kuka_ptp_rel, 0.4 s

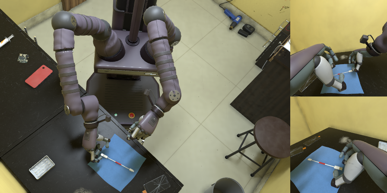R joints 16 30 14 97 126 -6 -106, 709 -145 42, 28 54 -79, 89 -46 0, 27, tips 15 12 122, 15 72 123, 7 35 79, -9 32 69, -22 32 62. L joints 115 -52 103 98 110 57 -74, 645 -47 140, 18 -58 -79, -85 31 -42, 27, tips 15 -12 122, 15 -72 123, 7 -35 80, -9 -32 70, -22 -32 63. Torso joints 435. Camera 1081 -173 1282, -47 16 -87, 4 99 16

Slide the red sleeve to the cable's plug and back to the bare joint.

R: PTP_REL {A1 14.31, A2 -8.48, A3 13.47, A4 7.53, A5 7.77, A6 -2.21, A7 -9.52}
R: GRIP(27.1)
R: SET_middle({middle_x 0.0, middle_y -0.1, middle_z 1.4})
R: SET_little({little_x 0.2, little_y -1.0, little_z 0.7})
L: PTP_REL {A1 0.13, A2 -0.08, A3 0.07, A4 -0.05, A5 0.07, A6 0.03, A7 -0.04}
